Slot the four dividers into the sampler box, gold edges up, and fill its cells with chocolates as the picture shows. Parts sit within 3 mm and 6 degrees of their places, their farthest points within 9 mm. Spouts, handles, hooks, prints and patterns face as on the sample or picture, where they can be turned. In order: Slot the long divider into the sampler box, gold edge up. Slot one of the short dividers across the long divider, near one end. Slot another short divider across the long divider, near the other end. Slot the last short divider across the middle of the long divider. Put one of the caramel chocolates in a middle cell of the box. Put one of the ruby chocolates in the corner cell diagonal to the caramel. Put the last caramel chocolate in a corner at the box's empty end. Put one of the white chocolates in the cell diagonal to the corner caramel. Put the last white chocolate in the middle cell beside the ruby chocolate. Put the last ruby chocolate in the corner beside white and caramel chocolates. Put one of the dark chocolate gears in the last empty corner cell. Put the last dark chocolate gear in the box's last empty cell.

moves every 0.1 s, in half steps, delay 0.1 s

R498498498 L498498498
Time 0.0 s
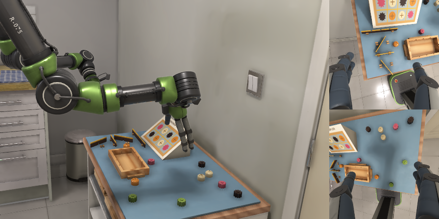C519 R515611517511594532545524414126t500425646i512574647m488574647e433562460 L437626630545589495512488401126t500575645i512426647m488426647e364564578

B502504496
B506513486
B512525472
B517537459
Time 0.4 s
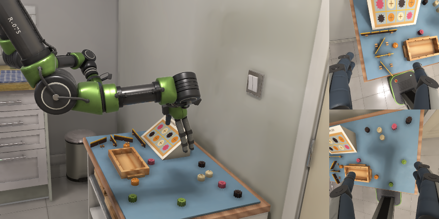C519 R516611515512594532543524413126t500425646i512574647m488574647e433562461 L441625630545589494510489401126t500575645i512426647m488426647e365564580

B522547449
B526554442
B529556438
B529556438
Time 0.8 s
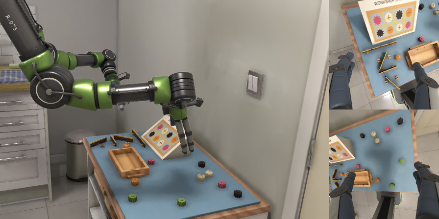C519 R518611514517594530529524407126t500425646i512574647m488574647e428562471 L461626639544589487494488401126t500575645i512426647m488426647e378564598

B526552441
B522546448
B518537458
B513526471
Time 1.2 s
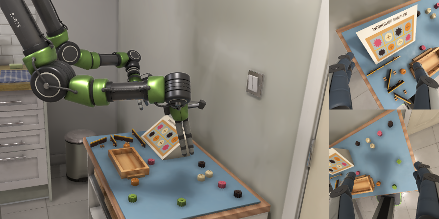C519 R520611510521594526513524404126t500425646i512574647m488574647e424562483 L485626643541589480478488403126t500575645i512426647m488426647e396564617

B506513484
hold
hold
hold
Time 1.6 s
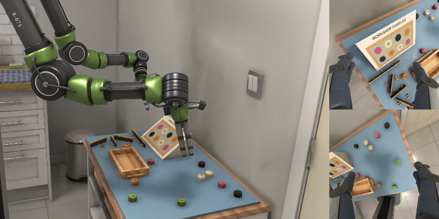C519 R520611508523594526509524403126t500425646i512574647m488574647e423563487 L490626642540589478474488404126t500575645i512426647m488426647e402564621

hold
hold
hold
hold
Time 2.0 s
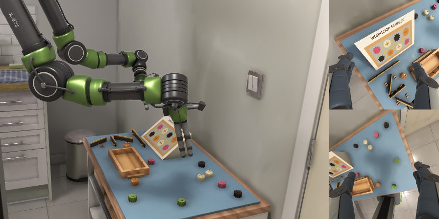C519 R520611508523594526509524403126t500425646i512574647m488574647e423562487 L490626642540589478474488404126t500575645i512426647m488426647e403564622

hold
hold
hold
hold
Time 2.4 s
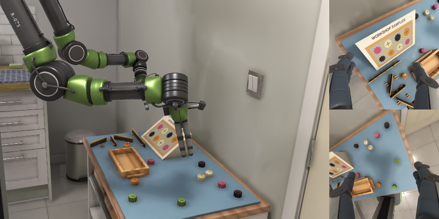C519 R520611508523594525509524403126t500425646i512574647m488574647e423562487 L490626642540589478474488404126t500575645i512426647m488426647e403564622

hold
hold
L496500500506506498500t500495500i500505500m500505500
L494500498512514496500t500488500i500512500m500512500
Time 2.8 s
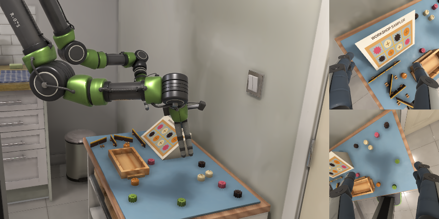C519 R520611508523594526509524403126t500425646i512574647m488574647e423562487 L491626642540589478474488404126t500575645i512426647m488426647e403564622

L490500494520522492500t500488500i500512500m500512500
L486502490526530493500t500489500i500511500m500511500
L480508488530534493500t500489500i500511500m500511500
L476514486532538495500t500489500i500511500m500511500
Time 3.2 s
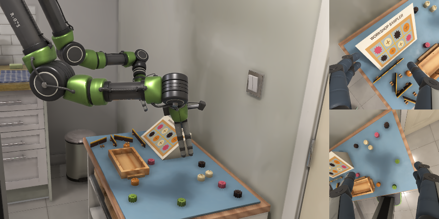C519 R520611508523594526509524403126t500425646i512574647m488574647e423562487 L489626641541590483462500407102t500560646i512441647m488441647e402565620

L472522485532540497500t500489500i500511500m500511500
L470528483530542501500t500489500i500511500m500511500
L468536483530542505500t500489500i500511500m500511500
L468546483528542509500t500489500i500511500m500511500
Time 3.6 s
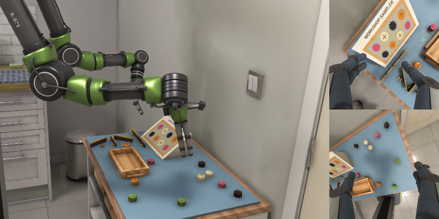C519 R520611508523594526509524403126t500425646i512574647m488574647e423562487 L485630639539592490443516419074t500546646i512455647m488455647e399566616

L470556483526542513500t500489500i500512500m500512500
L472566485524542516500t500488500i500512500m500512500
L476574486520542520500t500488500i500512500m500512500
L478578490518540522500t500487500i500513500m500513500
